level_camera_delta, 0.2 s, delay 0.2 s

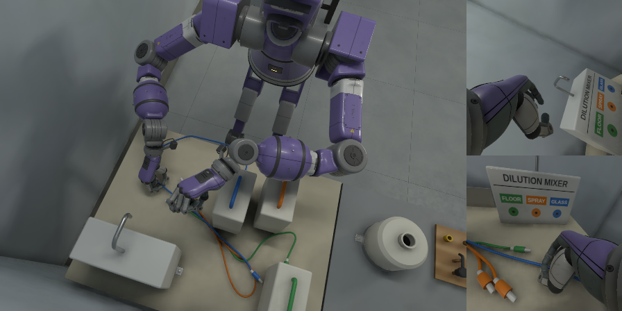R -198 1053 340, 35 89 -28, -63 0 -77, 0, tips 18 37 107, 19 52 109, 7 44 64, -10 42 57. L -86 784 184, -29 69 -66, 80 55 22, 12, tips 17 -28 106, 17 -66 108, 7 -43 74, -10 -40 66. Base. Camera 1840, 5 91 41, 100 -5 0

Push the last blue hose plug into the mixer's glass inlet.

R475433499500500500500t500504498i501495497m500501500r500500501 L500500500500500500501t500500500i500499500m500500499r500500500 B500500500
